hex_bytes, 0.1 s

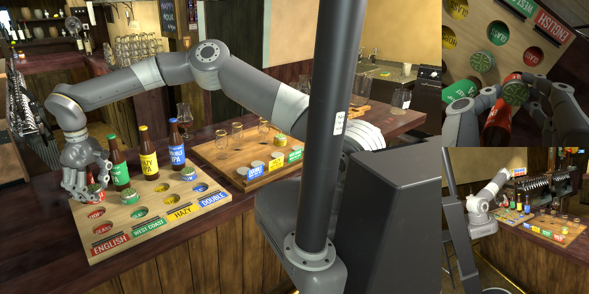R -414 509 733, 1 100 0, -45 0 -89, 50, tips 0 -38 175, 30 20 178, 0 36 178, -30 21 178. Base. Camera 622, -2 46 89, 100 4 0

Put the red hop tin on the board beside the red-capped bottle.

7FA81489180A7F77E9C42800800800800800800800800800800800800800800800
